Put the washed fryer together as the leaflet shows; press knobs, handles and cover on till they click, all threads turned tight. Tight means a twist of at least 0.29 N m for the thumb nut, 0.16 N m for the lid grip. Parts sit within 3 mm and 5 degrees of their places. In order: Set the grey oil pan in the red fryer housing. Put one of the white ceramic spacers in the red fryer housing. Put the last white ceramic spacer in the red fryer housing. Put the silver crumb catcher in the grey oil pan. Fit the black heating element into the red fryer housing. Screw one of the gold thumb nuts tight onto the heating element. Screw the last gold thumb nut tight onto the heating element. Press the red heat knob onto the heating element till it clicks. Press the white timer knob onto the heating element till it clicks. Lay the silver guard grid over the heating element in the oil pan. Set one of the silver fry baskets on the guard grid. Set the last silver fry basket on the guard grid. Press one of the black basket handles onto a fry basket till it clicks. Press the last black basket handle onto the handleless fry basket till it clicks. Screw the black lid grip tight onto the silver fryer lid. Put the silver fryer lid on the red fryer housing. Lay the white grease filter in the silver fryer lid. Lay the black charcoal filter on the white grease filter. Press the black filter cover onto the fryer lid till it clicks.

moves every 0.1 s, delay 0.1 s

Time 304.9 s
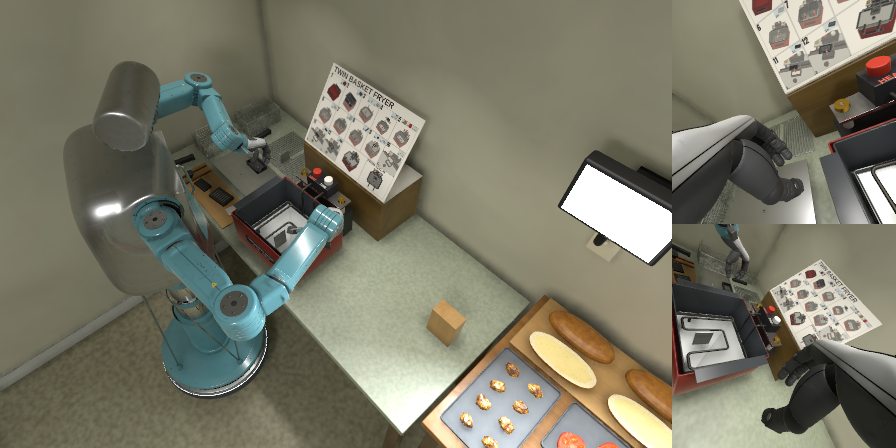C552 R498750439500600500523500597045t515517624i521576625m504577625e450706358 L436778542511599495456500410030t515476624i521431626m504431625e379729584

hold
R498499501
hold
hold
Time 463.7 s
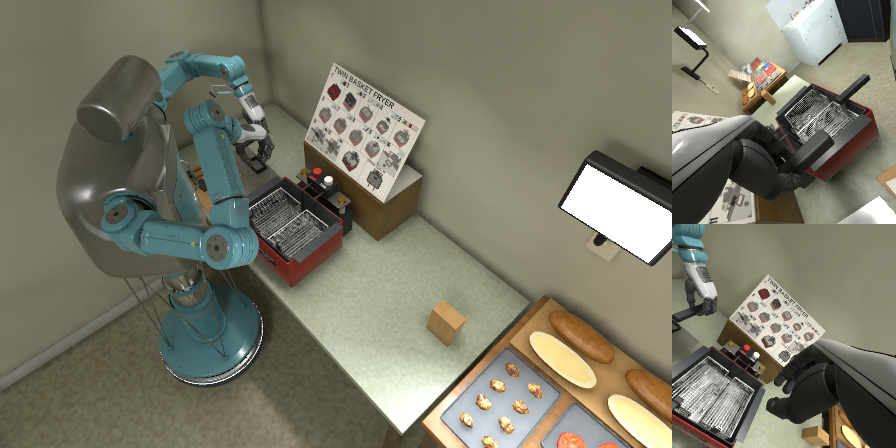C552 R449700465500600501577500564018t516530625i522563625m504563625e445691390 L433750549499600499430500572015t516469624i521439625m504439625e363723609

hold
L500499494
L502498485
L505496472500501500500
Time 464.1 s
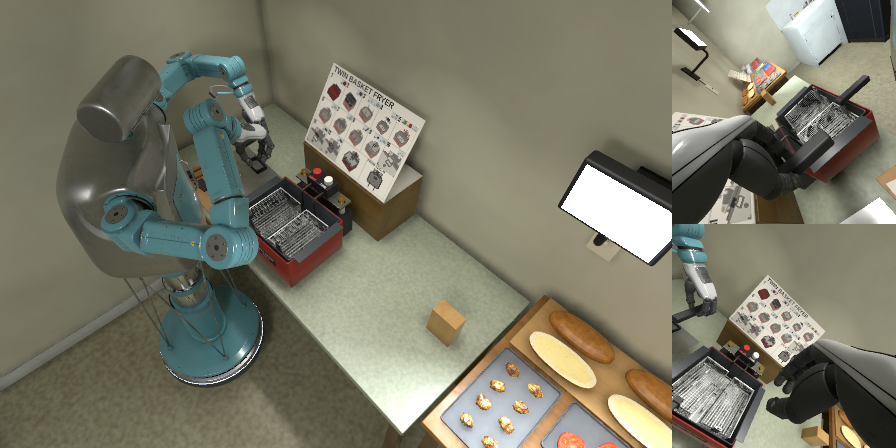C552 R448699465500600501577500564018t516530625i522563625m504563625e445691390 L433750548499600500430500572015t516469624i521439625m504439625e364723609

L507496459
L508498451
L509501449
L508503449500501500500
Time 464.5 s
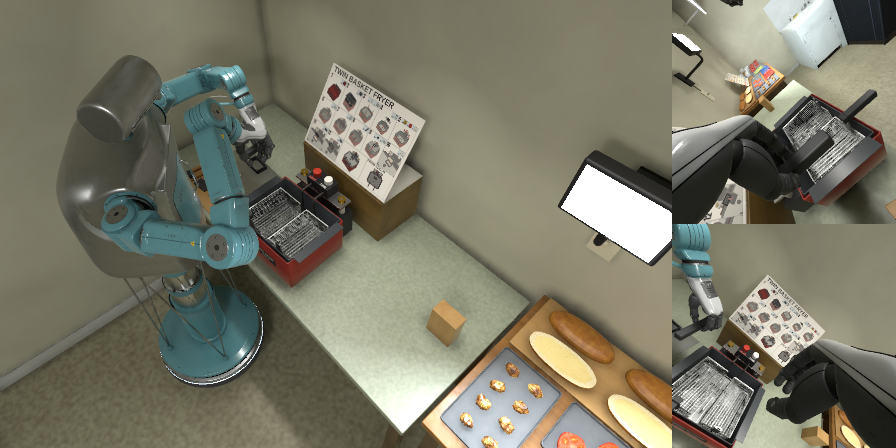C552 R449699465500600500577500564018t516530625i522563625m504563625e445691390 L436749530499600500431500572015t516469624i521439625m504439625e381732603

L508504448
L508504448
L508504449499501500500
L508505449
